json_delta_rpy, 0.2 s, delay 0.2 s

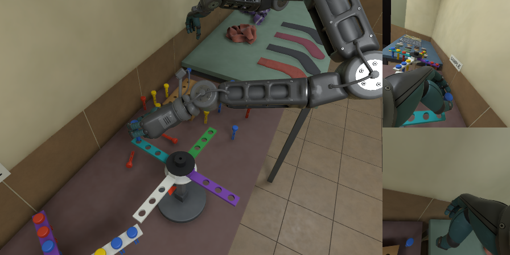R 282 -209 248, 0 0 -100, 57 -82 0, 60, tips 15 9 124, 21 84 125, 4 84 125, -12 85 122. L 417 448 293, 72 -38 -59, -47 -88 -1, 19, tips 15 -30 124, 23 -65 125, 6 -64 125, -10 -43 56. Base. Camera 240 915 797, 3 -67 -74, -100 -6 2

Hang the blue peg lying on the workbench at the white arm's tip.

{"left": {"position": {"x": 0.3, "y": -0.9, "z": 0.0}, "rotation": {"roll": 0.0, "pitch": -0.5, "yaw": 7.8}, "grip": 0.05}}
